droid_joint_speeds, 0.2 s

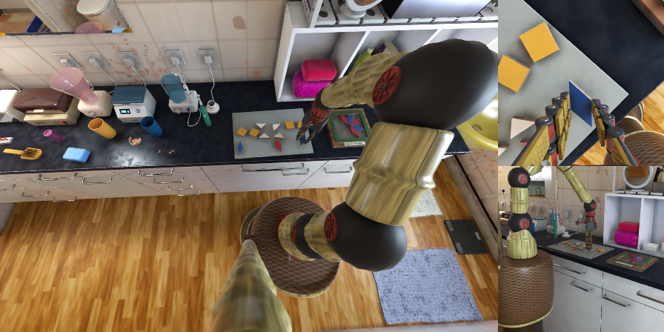R joints 6 3 37 103 1 37 30, 497 -45 63, 0 1 -100, -60 -80 0, 31. Torso joints 247. Camera 31 197 812, 36 3 -93, 9 -100 0

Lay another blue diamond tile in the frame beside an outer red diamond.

[0.36, 0.17, -0.09, -0.23, 0.00, 0.15, -0.36, 0.79, 0.000]
